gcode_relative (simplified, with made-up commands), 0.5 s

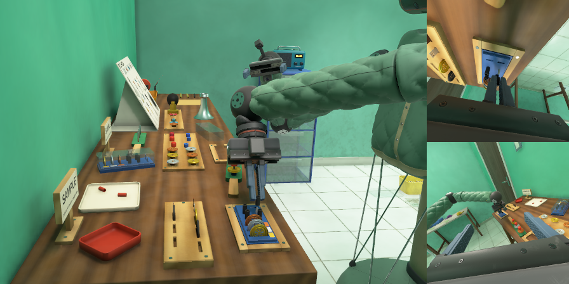R 595 -92 260, 38 92 -7, 90 -39 -19, 110. L 744 414 53, 3 57 -82, -100 5 0, 8. Base. Camera 962 1151 383, -16 -95 -27, -99 16 2

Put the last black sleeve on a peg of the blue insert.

T2 G91 G1 X-0.1 Y-1.6 Z-3.6 A0.0 B0.0 C0.0 S0.0
